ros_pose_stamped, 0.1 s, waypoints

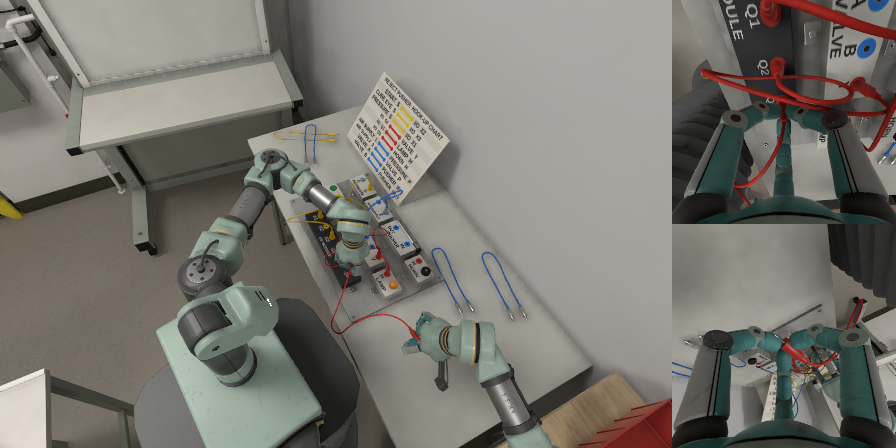R 399 -108 147, -2 41 -91, -36 85 39, 10, tips 0 -12 131, 14 7 130, -10 6 131. L 416 176 70, 2 0 -100, 97 23 2, 6, tips 0 11 146, 10 -6 145, -9 -6 145. Base. Camera 70 -219 1044, 33 46 -82, 81 -58 0
right_pose: {position: {x: 0.3989, y: -0.1080, z: 0.1471}, orientation: {x: -0.183, y: 0.960, z: 0.209, w: 0.029}}
right_gripper: {position: 0.0102}
right_thumb: {thumb_x: 0.0000, thumb_y: -0.0119, thumb_z: 0.1308}
right_index: {index_x: 0.0141, index_y: 0.0070, index_z: 0.1305}
right_middle: {middle_x: -0.0100, middle_y: 0.0060, middle_z: 0.1307}
left_pose: {position: {x: 0.4165, y: 0.1765, z: 0.0699}, orientation: {x: 0.622, y: 0.783, z: 0.006, w: 0.011}}
left_gripper: {position: 0.0064}
left_thumb: {thumb_x: 0.0000, thumb_y: 0.0111, thumb_z: 0.1456}
left_index: {index_x: 0.0100, index_y: -0.0059, index_z: 0.1452}
left_middle: {middle_x: -0.0094, middle_y: -0.0058, middle_z: 0.1451}
base: {forward: 0.0000, left: 0.0000, turn_left: 0.000}

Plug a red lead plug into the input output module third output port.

right_pose: {position: {x: 0.3995, y: -0.1077, z: 0.1474}, orientation: {x: -0.183, y: 0.960, z: 0.209, w: 0.028}}
right_gripper: {position: 0.0000}
right_thumb: {thumb_x: 0.0010, thumb_y: -0.0097, thumb_z: 0.1296}
right_index: {index_x: 0.0022, index_y: 0.0012, index_z: 0.1217}
right_middle: {middle_x: -0.0041, middle_y: 0.0078, middle_z: 0.1279}
left_pose: {position: {x: 0.4161, y: 0.1765, z: 0.0639}, orientation: {x: 0.623, y: 0.782, z: 0.002, w: 0.011}}
left_gripper: {position: 0.0106}
left_thumb: {thumb_x: 0.0000, thumb_y: -0.0080, thumb_z: 0.1336}
left_index: {index_x: -0.0141, index_y: 0.0081, index_z: 0.1272}
left_middle: {middle_x: 0.0137, middle_y: 0.0083, middle_z: 0.1271}
base: {forward: -0.0001, left: -0.0003, turn_left: -0.001}
